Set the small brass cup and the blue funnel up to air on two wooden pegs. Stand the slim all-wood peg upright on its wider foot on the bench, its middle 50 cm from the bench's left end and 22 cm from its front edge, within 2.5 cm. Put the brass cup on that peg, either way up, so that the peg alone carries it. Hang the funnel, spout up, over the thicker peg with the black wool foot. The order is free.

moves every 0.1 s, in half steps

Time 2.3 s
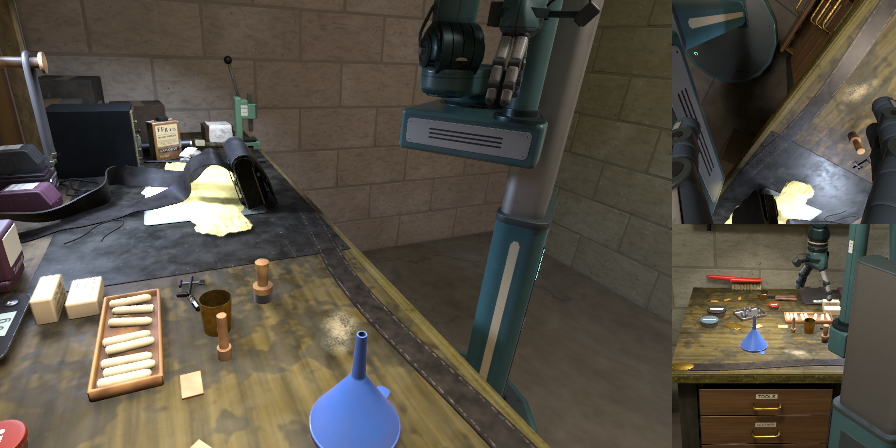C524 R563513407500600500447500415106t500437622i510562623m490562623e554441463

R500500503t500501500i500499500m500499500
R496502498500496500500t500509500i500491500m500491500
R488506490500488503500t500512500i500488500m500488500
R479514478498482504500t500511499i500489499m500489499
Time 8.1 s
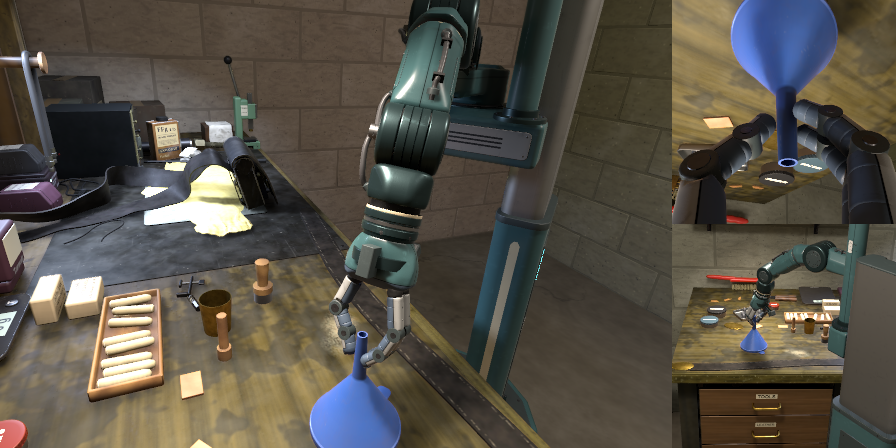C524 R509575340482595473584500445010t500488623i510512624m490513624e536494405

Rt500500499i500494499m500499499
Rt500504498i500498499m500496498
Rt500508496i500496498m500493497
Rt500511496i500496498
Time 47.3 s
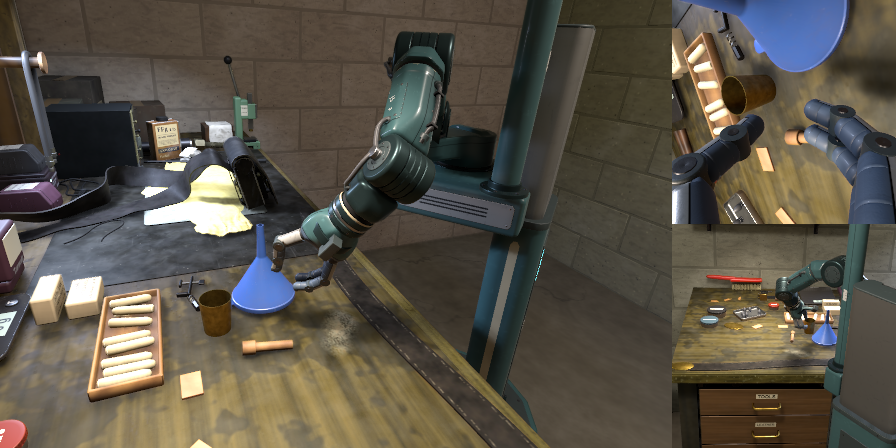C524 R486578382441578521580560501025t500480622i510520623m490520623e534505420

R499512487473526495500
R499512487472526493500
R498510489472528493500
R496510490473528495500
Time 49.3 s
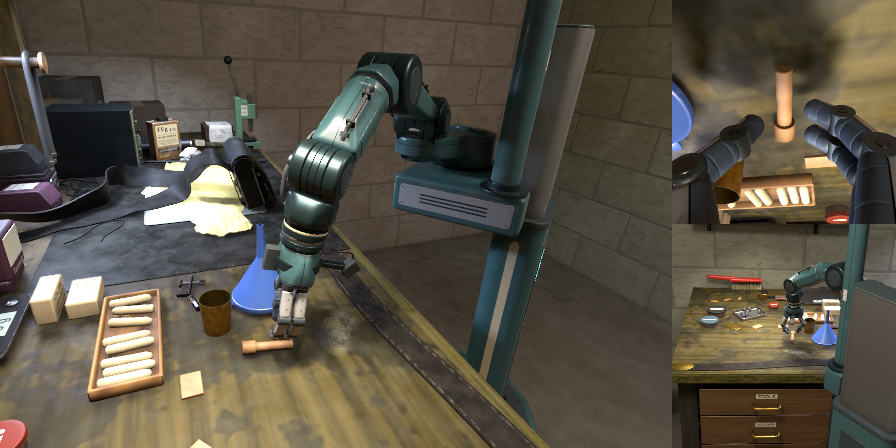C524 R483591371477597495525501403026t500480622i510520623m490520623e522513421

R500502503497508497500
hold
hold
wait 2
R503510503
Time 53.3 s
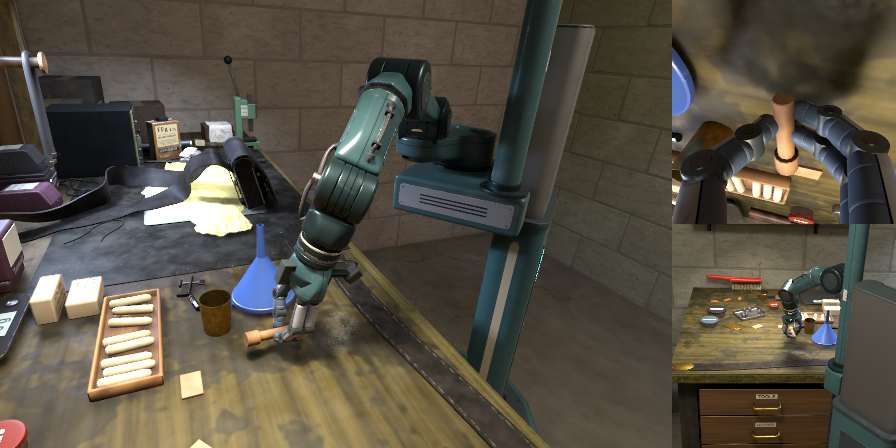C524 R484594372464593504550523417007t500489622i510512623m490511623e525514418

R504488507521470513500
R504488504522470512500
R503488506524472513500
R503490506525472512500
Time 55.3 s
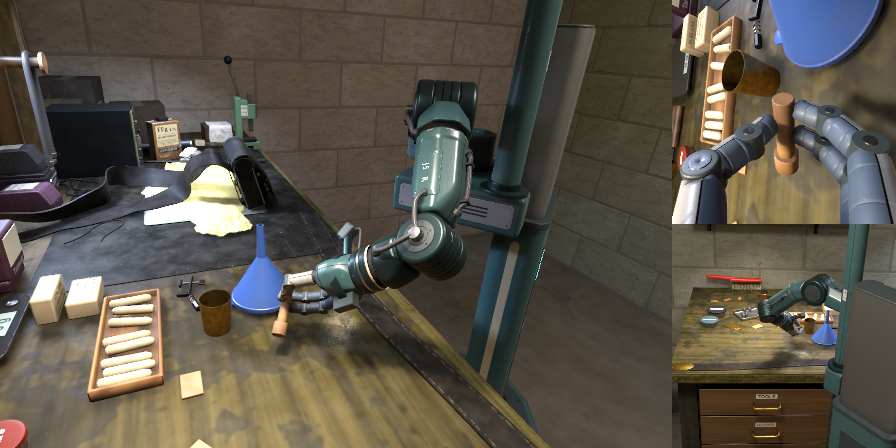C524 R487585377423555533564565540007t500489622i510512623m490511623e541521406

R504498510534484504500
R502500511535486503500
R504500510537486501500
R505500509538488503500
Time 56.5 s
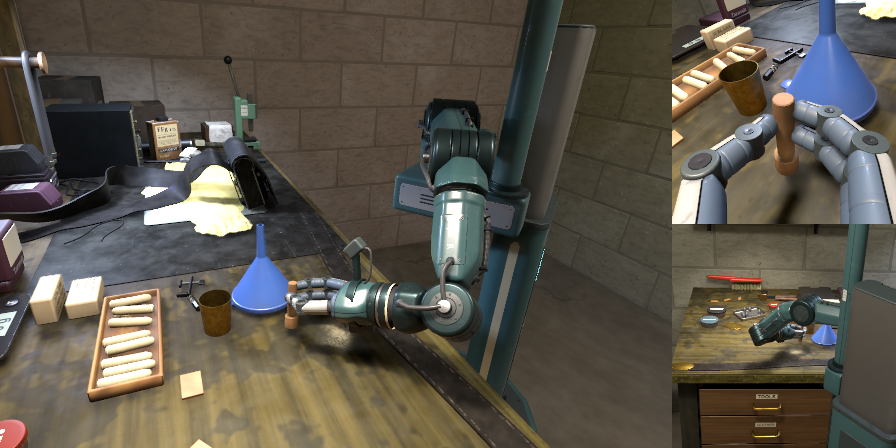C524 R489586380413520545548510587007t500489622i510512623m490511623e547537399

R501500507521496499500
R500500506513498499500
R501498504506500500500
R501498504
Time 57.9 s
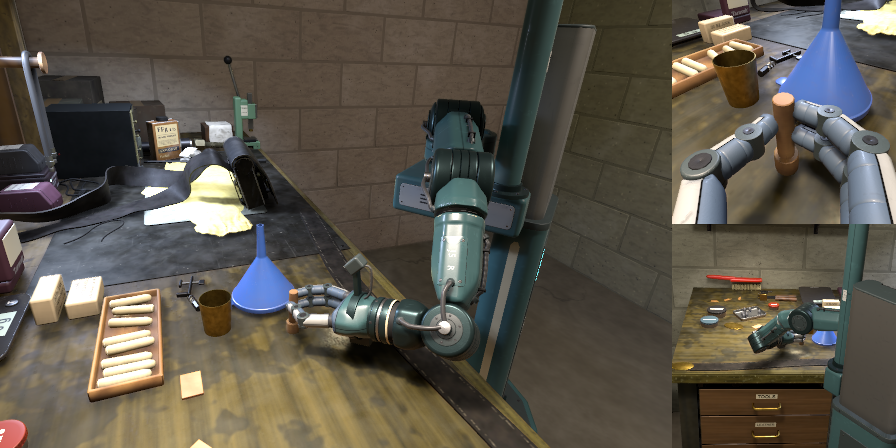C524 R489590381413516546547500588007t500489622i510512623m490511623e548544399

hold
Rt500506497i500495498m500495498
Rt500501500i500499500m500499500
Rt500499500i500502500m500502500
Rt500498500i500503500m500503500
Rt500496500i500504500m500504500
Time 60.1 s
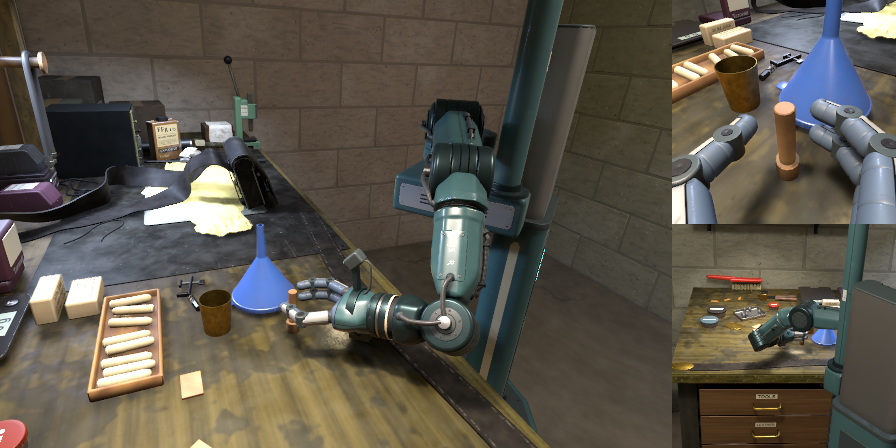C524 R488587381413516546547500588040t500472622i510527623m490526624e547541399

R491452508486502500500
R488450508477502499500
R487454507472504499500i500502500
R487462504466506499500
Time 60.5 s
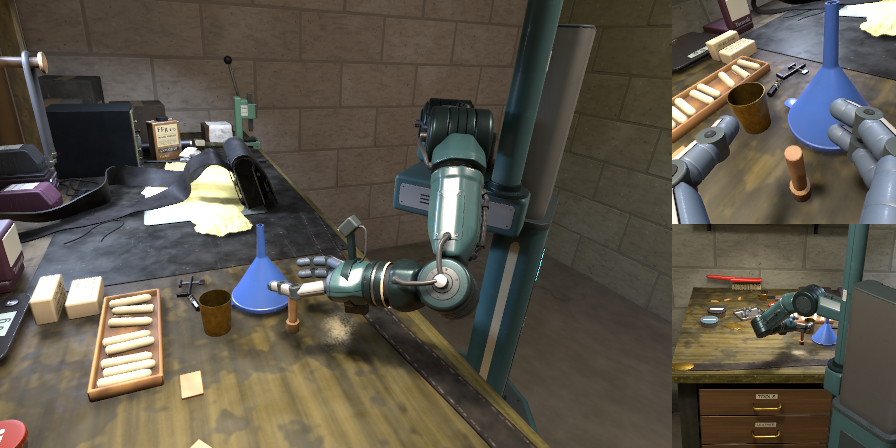C524 R486577381414523544548513587059t500463622i510536623m490536623e545528401

R487470504463506499500
R486476505462506497500
R486480505462508497500
R486488505462510497500
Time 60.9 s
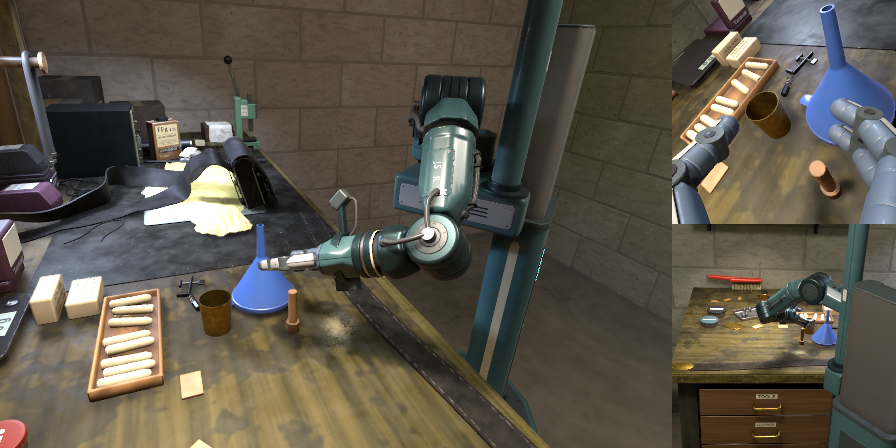C524 R483572382416536540552536577059t500463622i510536623m490536623e542518405

R487492507463510496500
R487494507463512496500
R486496505463512496500
R486498505463514496500
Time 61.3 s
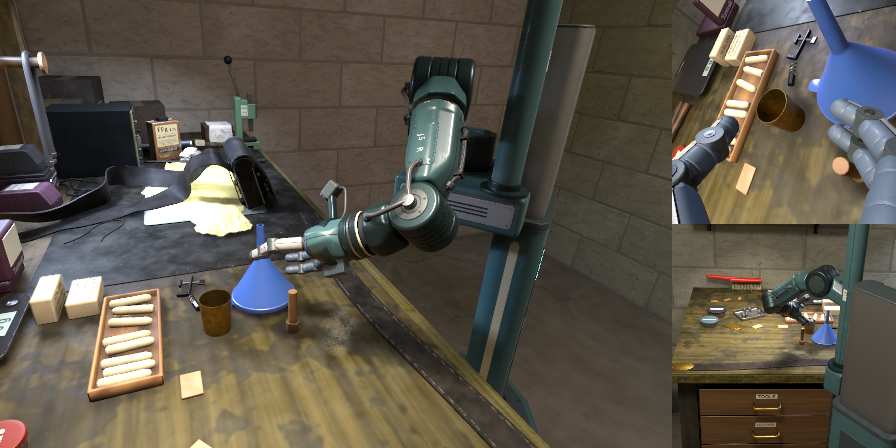C524 R481572382420548536559554560059t500463622i510536623m490536623e538513410

R486496505463514493500
R486496505463516493500
R486498505465516495500
R486500505466516493500
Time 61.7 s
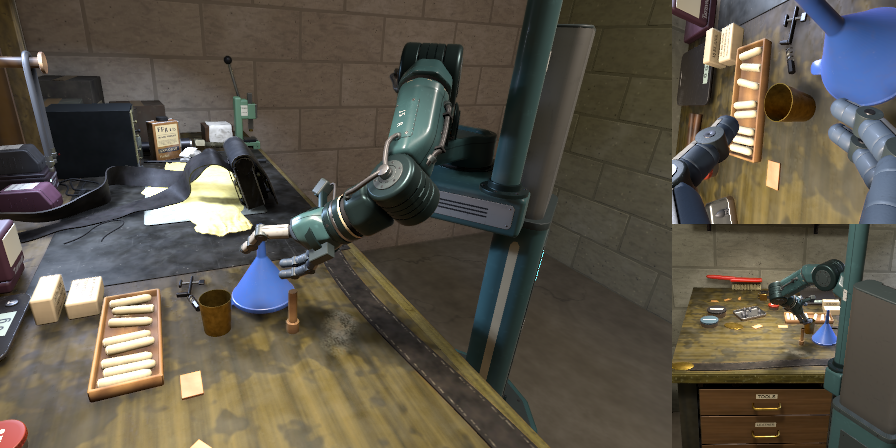C524 R478572382426560530567565537059t500463622i510536623m490536623e535508414

R486500505466518493500
R486498505466520493500
R486498505468520492500
R486500505469520491500
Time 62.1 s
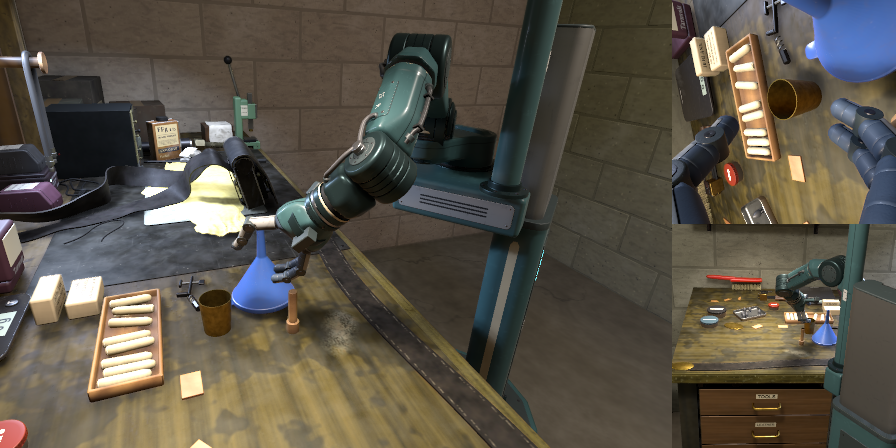C524 R475572383433570524574567510059t500463622i510536623m490536623e531505418

R486500505469522491500
R487500504469522491500
R487502507469522491500
R487502507471524489500
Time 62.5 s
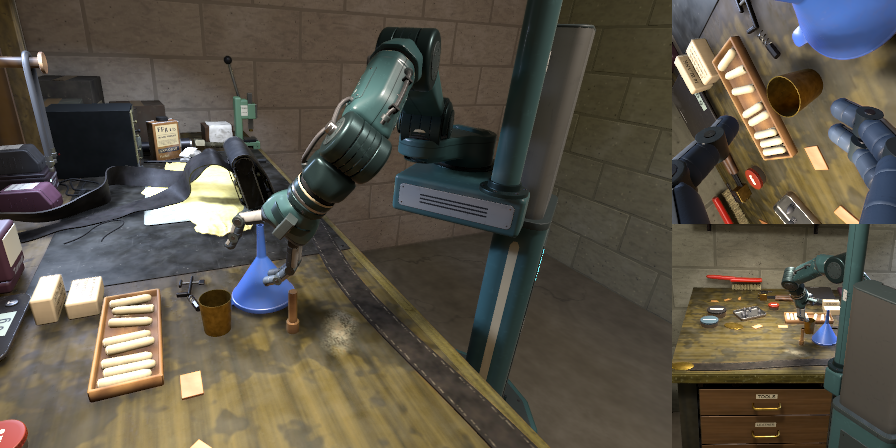C524 R472572383441579517577561483059t500463622i510536623m490536623e527503422

R487502504472524488500
R487502504472526488500
R487502504472526488500
R487504507474526486500
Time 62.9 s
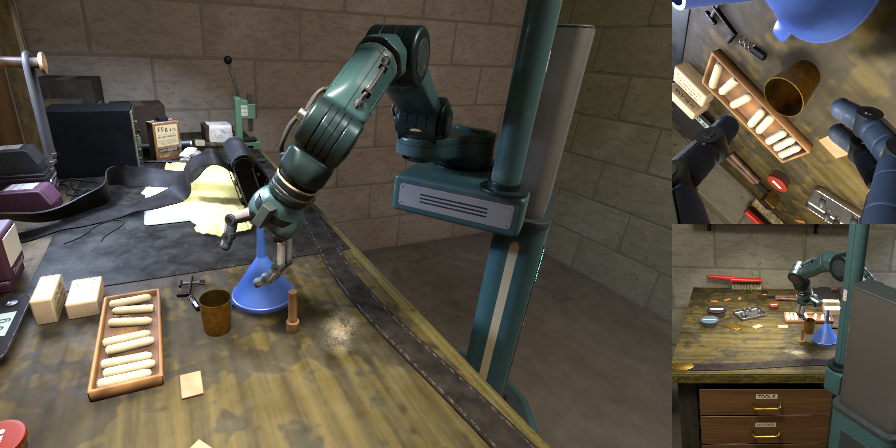C524 R469573383451586510576548457059t500463622i510536623m490536623e524503425

R487504507475526485500
R489504505476526487500
R489504502478528485500
R489504505479528484500
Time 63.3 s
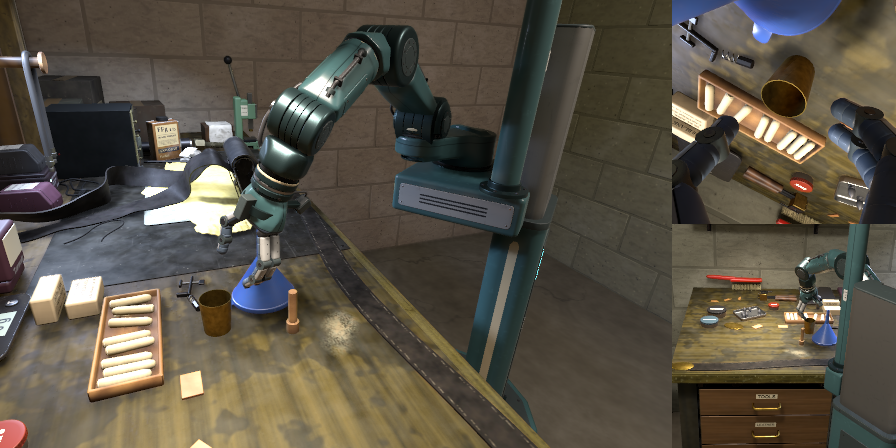C524 R466575384461592503569531435059t500463622i510536623m490536623e519503428

R489506505479528484500
R489506505479530484500
R489506505481530482500
R489504505482526484500
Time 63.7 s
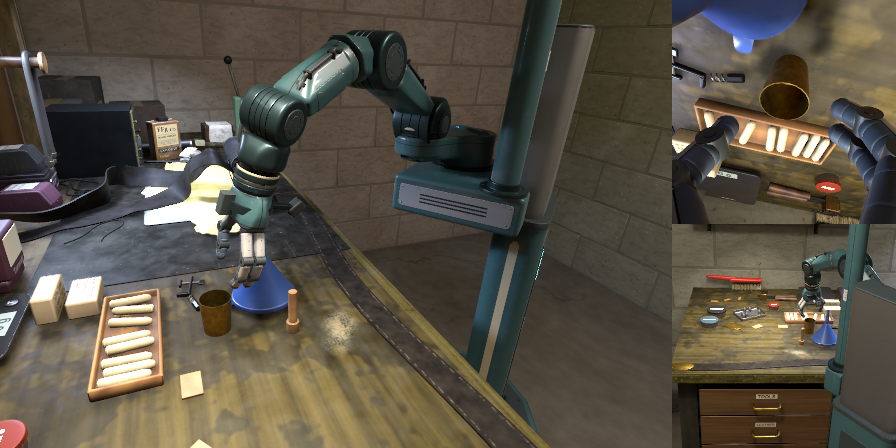C524 R464576384473596496555512418059t500463622i510536623m490536623e515505430

R491504503485524487500
R496502504489520488500
R498500504492512491500
R500500503496506496500
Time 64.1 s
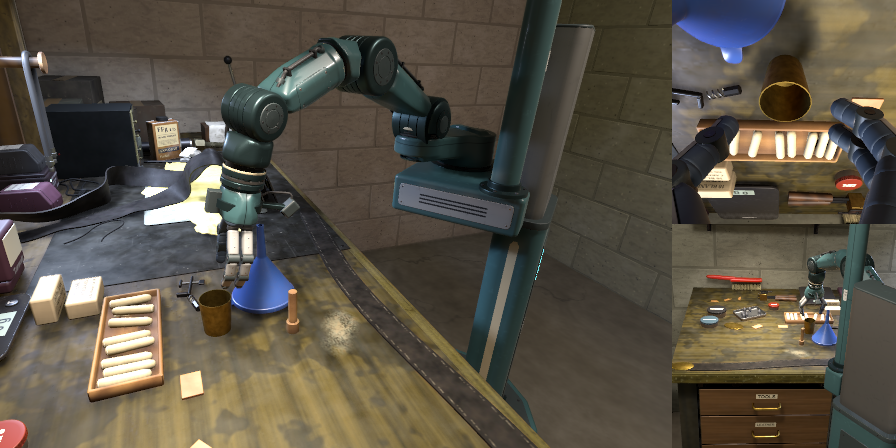C524 R462577384480598491544500410059t500463622i510536623m490536623e512507432

hold
hold
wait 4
R504500502
hold
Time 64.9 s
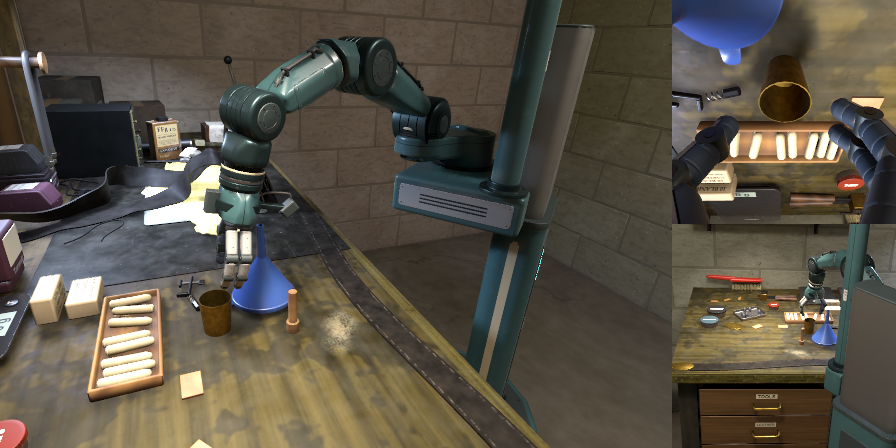C524 R462577384481598491543500410059t500463622i510536623m490536623e511507431

hold
hold
R492514497
R480530491
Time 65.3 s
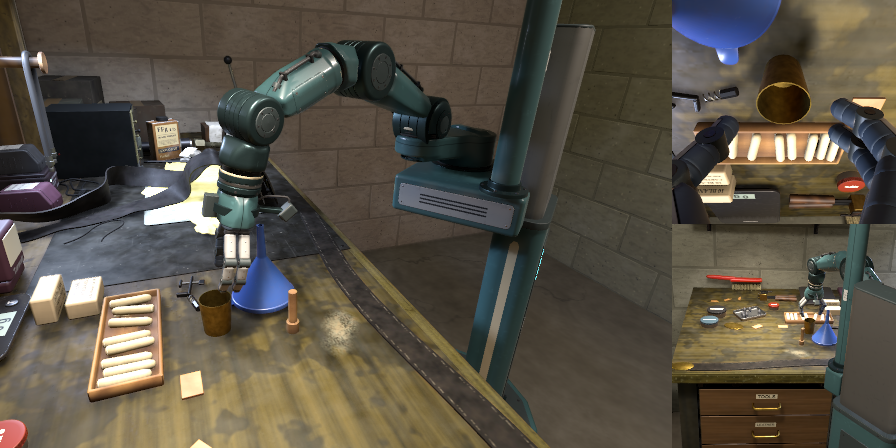C524 R461579383481598491543500410059t500463622i510536623m490536623e511509431

R480548491
R487558495
R494552500
R500536503
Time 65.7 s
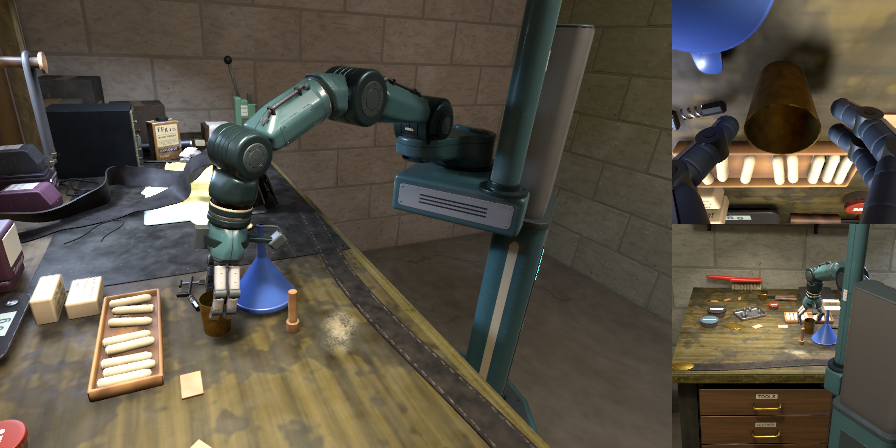C524 R458590382481598491543500410059t500463622i510536623m490536623e508519428

R503518503
hold
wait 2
Rt500505500i500495500m500495500
hold
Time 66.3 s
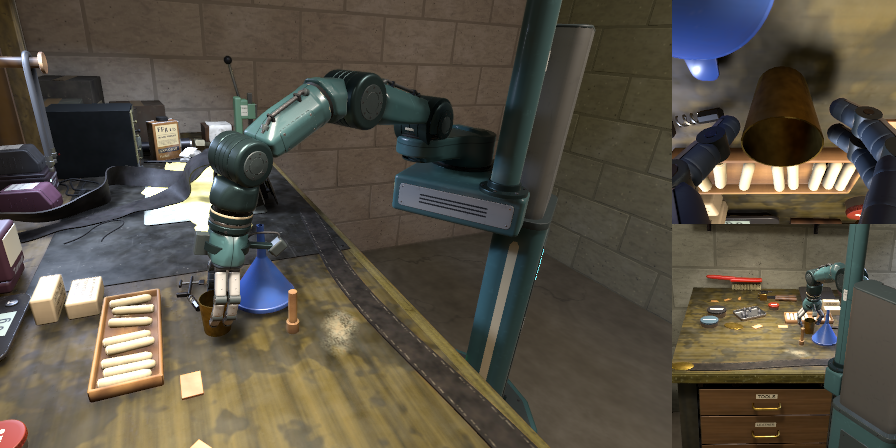C524 R458592382481598491543500410055t500465622i510534623m490535623e508520428

Rt500505500i500495500m500495500
Rt500505500i500495500m500495500
Rt500505500i500495500m500495500
Rt500505500i500495500m500495500
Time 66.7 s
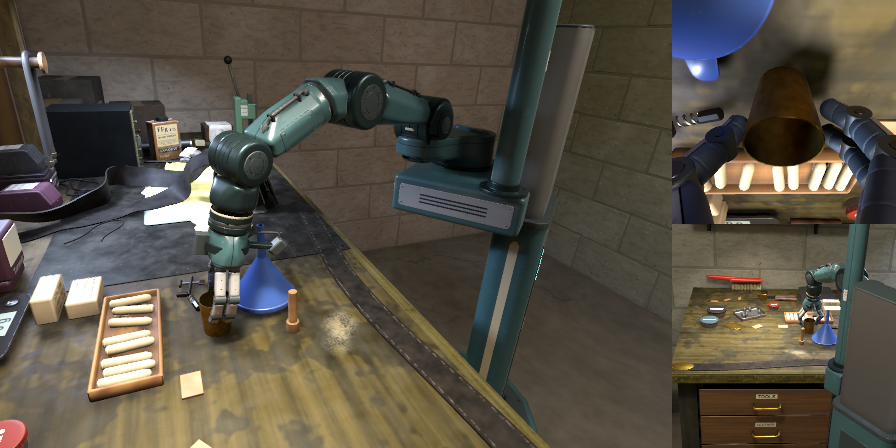C524 R458592382481598491543500410044t500471622i510529623m490529623e508520428

Rt500505500i500495500m500495500
Rt500505500i500495500m500495500
Rt500502500i500499500m500498500
Rt500507499i500496499m500495499
Rt500511497i500492498m500492498
Rt500512497i500491498m500491498
R504488504t500513497i500490498m500490498
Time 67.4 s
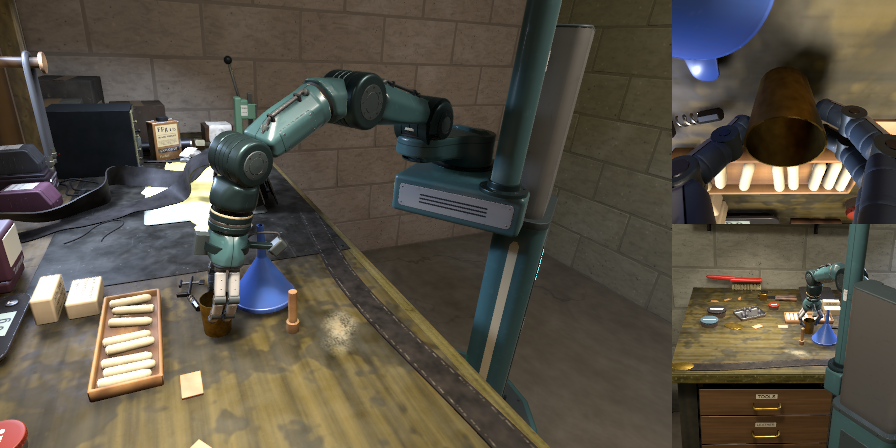C524 R458592382481598491543500410038t500473622i510526623m490526623e508520428

R506470503
R511448503
R517426503
R531418504
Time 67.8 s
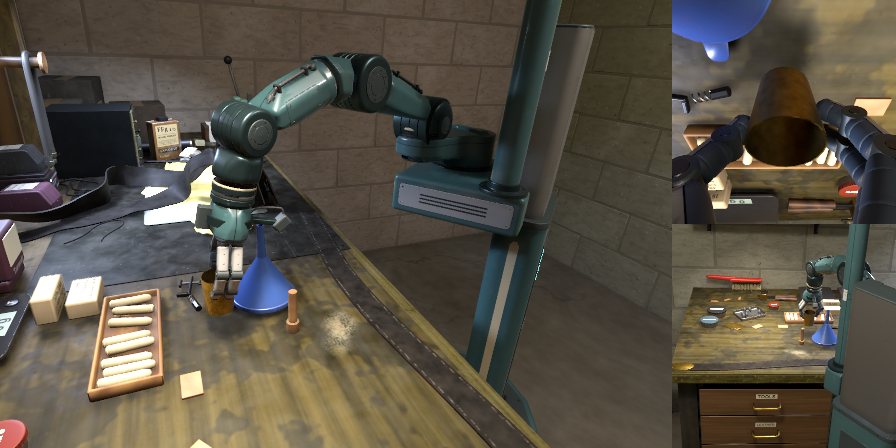C524 R460580382481598491543500410038t500474622i510526623m490526623e510513429

R551422504
R569440504
R582466503
R583488504
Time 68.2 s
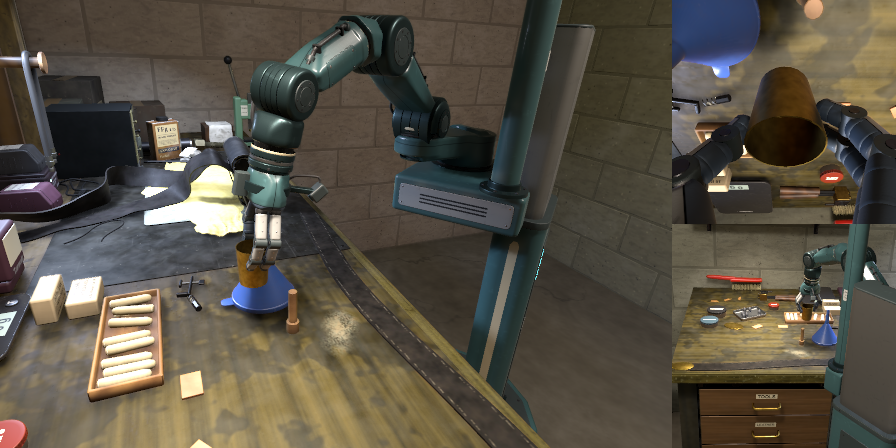C524 R475569382480598491543500410038t500474622i510526623m490526623e518499433

R575498504
R561502503
R547504503
R530504502
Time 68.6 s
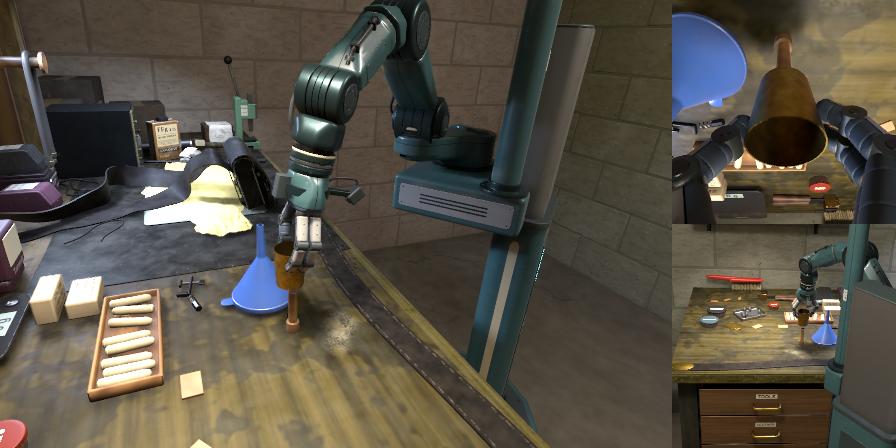C524 R487570382480598491543500410038t500474622i510526623m490526623e525493434

R513502502500500497500
R503498503
hold
hold
hold
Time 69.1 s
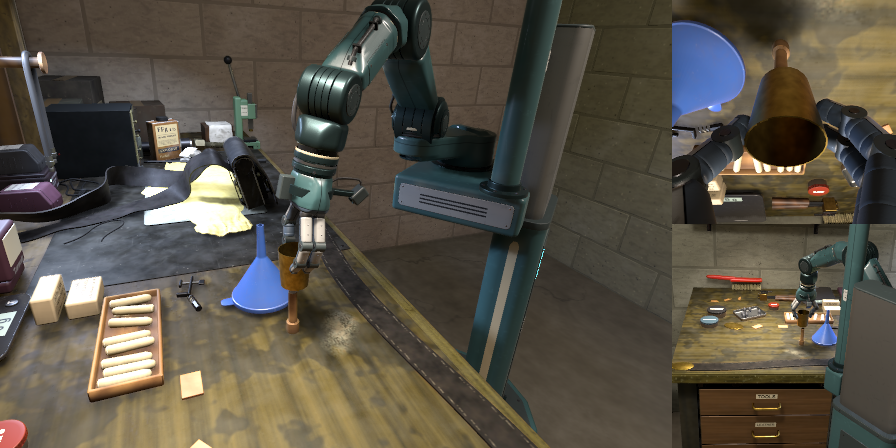C524 R488570382482598491543500410038t500474622i510526623m490526623e525493434

hold
hold
R499498501
hold
R501500501
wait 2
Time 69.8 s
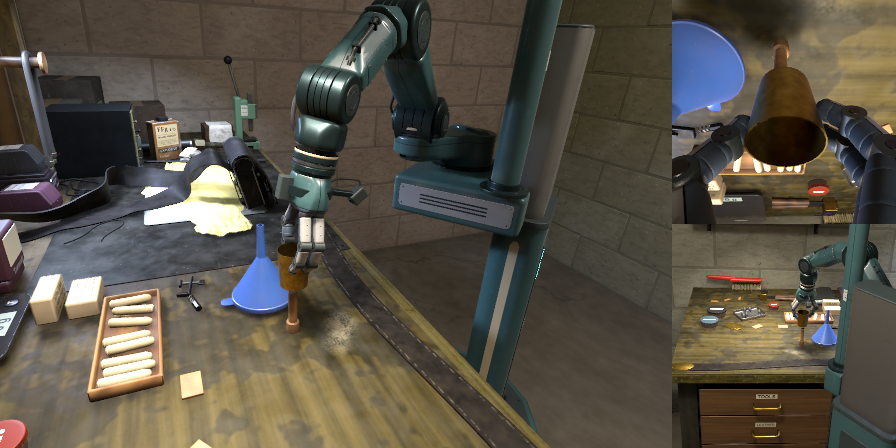C524 R487570382482598491543500410038t500474622i510526623m490526623e525493434

R501508504
R500518506
R500518506
R500514503
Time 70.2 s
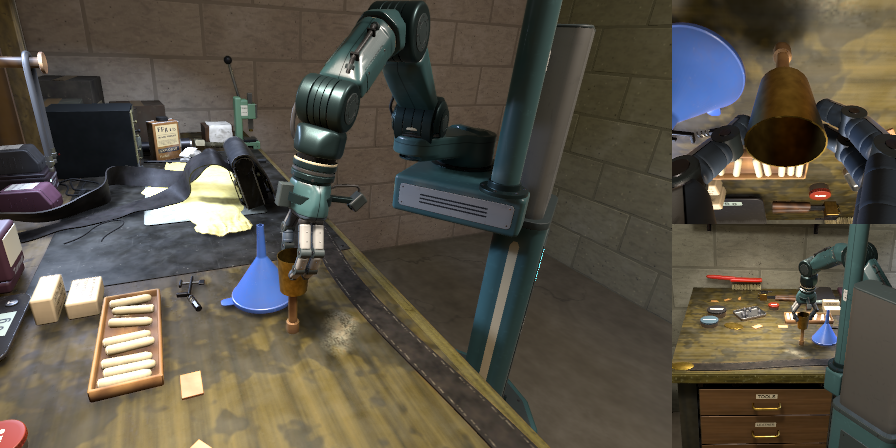C524 R487573382482598491543500410038t500474622i510526623m490526623e525494434

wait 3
Rt500509498i500493499m500492499
Rt500503500i500497500m500497500
Rt500499500i500501500m500501500
Rt500498500i500502500m500502500
Rt500497500i500503500m500503500
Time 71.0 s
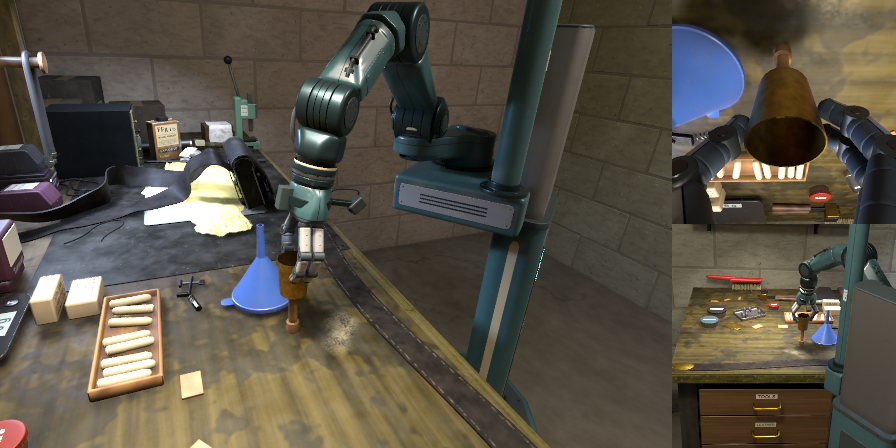C524 R487574382482598491543500410042t500471622i510528623m490528624e524495434

Rt500496500i500504500m500504500
Rt500488500i500512500m500511500
Rt500484500i500515500m500515500
hold
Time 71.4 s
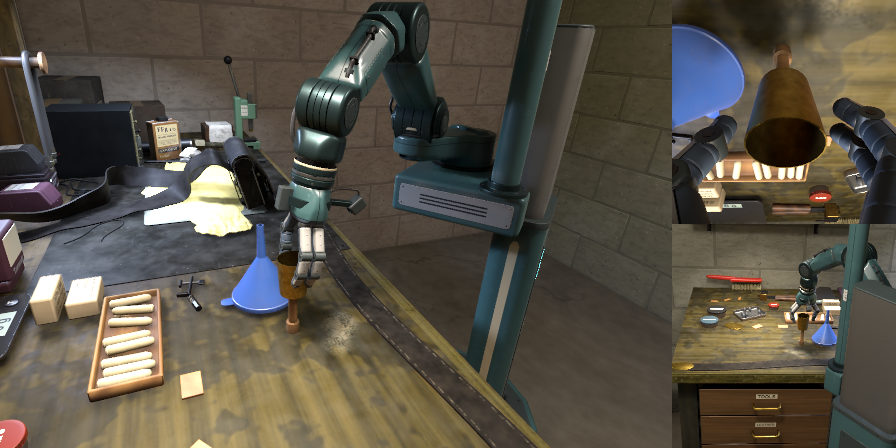C524 R487574382482598491543500410067t500459623i510540624m490540624e524495434

hold
hold
hold
R501496501
R501478501
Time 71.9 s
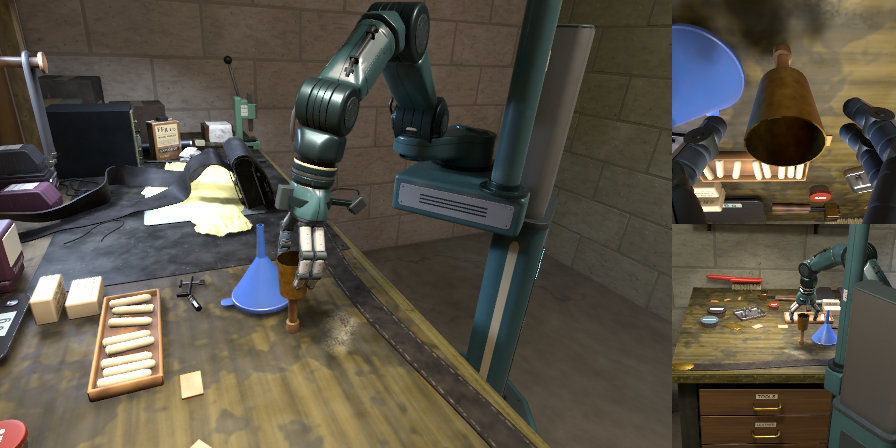C524 R487573382482598491543500410075t500454623i510544623m490544624e525494434

R503456503
R510434507
R519422512
R533432518
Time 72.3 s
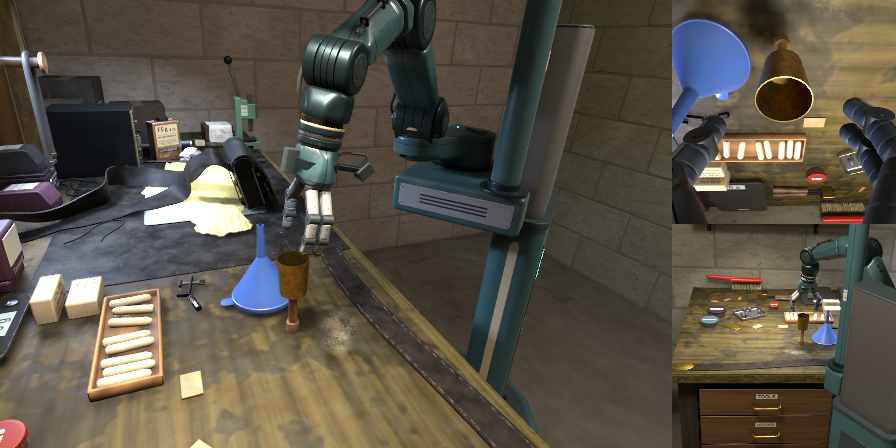C524 R490559383481598491543499410075t500454623i510544623m490544624e527490437

R542450524
R538466522
R529478516
R517490509
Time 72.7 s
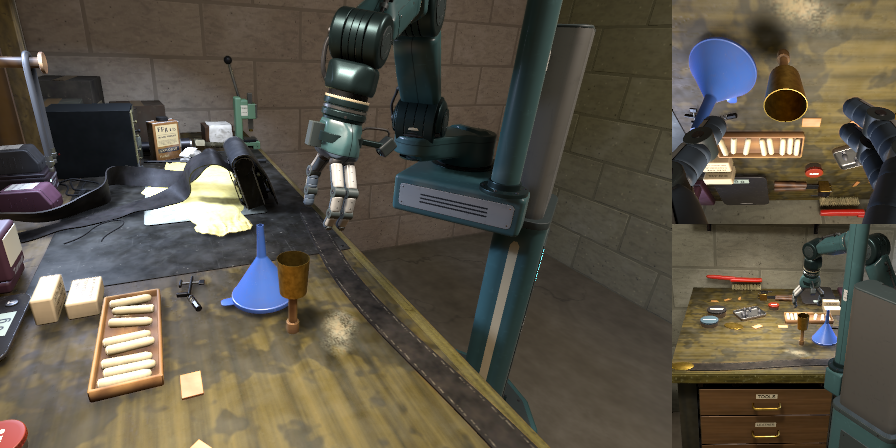C524 R497553387481598491543500410075t500454623i510544623m490544624e533484443

hold
hold
hold
hold
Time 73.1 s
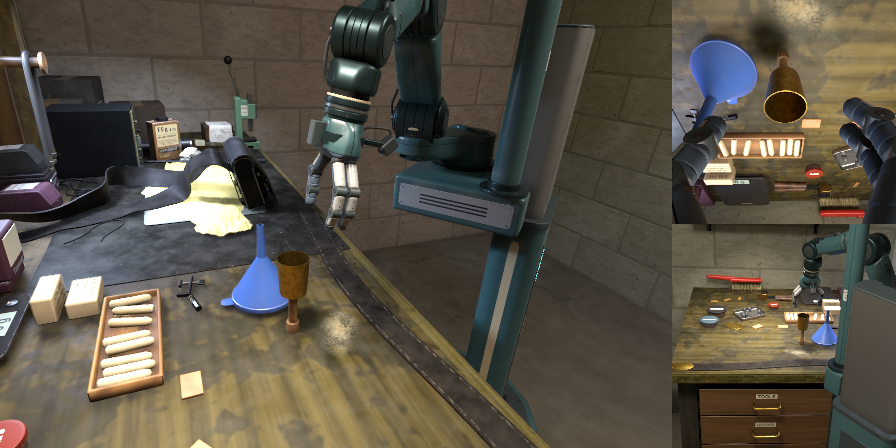C524 R497553387482598491543500410075t500454623i510544623m490544624e533484443

hold
hold
hold
hold
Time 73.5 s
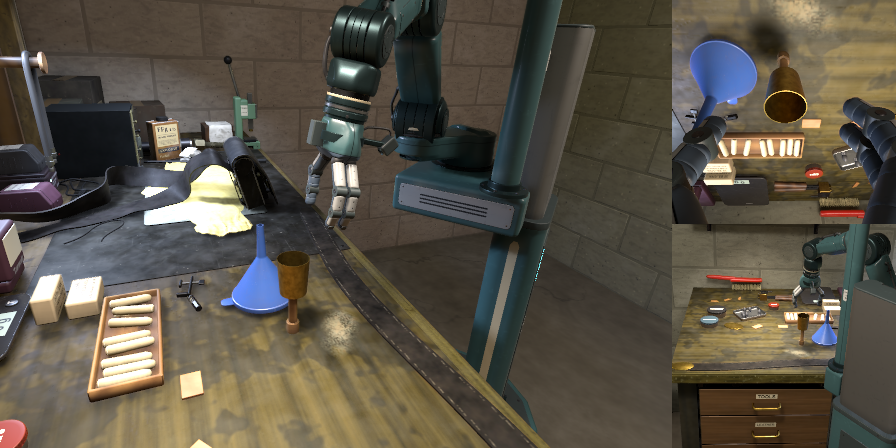C524 R497553387482598491543500410075t500454623i510544623m490544624e533484443

done
